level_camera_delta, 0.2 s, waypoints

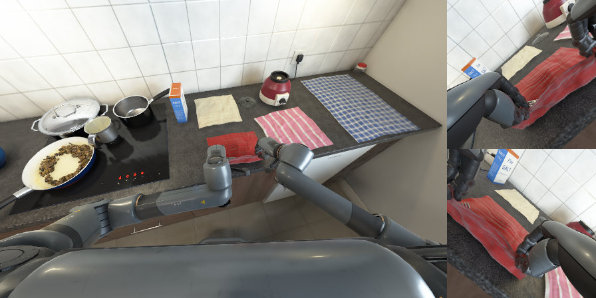R 161 566 364, -7 99 15, -34 -16 92, 0, tips 17 42 122, 24 55 125, 6 53 124, -13 48 121. L -15 556 326, -1 98 17, 11 17 -98, 0, tips 17 -40 124, 24 -53 125, 6 -51 125, -13 -47 121. Base. Head -2 55. Camera 1520, 0 82 57, 100 0 0

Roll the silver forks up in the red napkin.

R498499510488500495500t502511496i499491497m500497499r500500500 L498498509487500499500t502484494i499510496m500505497r499500500 B500500500
